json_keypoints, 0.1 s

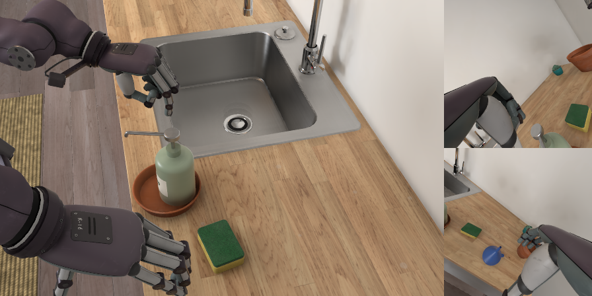R 515 -188 323, 0 0 -100, 100 0 0, 114, tips 15 -24 137, 21 109 141, 4 109 141, -13 110 136, -28 111 118. L 626 185 248, 44 -20 -88, -79 37 -48, 0, tips 22 -47 89, 15 -43 141, 7 -34 81, -9 -33 70, -23 -31 62. Camera 565 -496 837, 17 68 -71, 97 -24 0
{"right": {"points": [515.1, -188.6, 442.8, 448.1, -188.3, 322.7, 582.3, -188.4, 322.8], "thumb": [15.1, -24.4, 137.4], "index": [21.1, 109.2, 140.6], "middle": [3.9, 109.5, 140.5], "ring": [-12.6, 110.0, 135.9], "little": [-28.1, 111.1, 118.2]}, "left": {"points": [573.0, 209.4, 352.6, 617.7, 188.5, 242.8, 633.6, 181.1, 252.4], "thumb": [21.9, -46.8, 89.3], "index": [15.5, -42.5, 140.8], "middle": [6.5, -34.4, 81.0], "ring": [-8.7, -32.5, 69.9], "little": [-22.5, -31.5, 62.5]}}

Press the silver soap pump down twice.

{"right": {"points": [515.1, -188.5, 442.7, 448.1, -188.3, 322.7, 582.3, -188.4, 322.7]}, "left": {"points": [578.6, 215.7, 331.6, 619.8, 188.7, 221.7, 634.4, 179.0, 231.4], "thumb": [21.2, -46.8, 89.2], "index": [15.6, -43.1, 140.8], "middle": [6.5, -35.3, 80.2], "ring": [-8.8, -32.5, 69.8], "little": [-22.5, -31.5, 62.4]}}
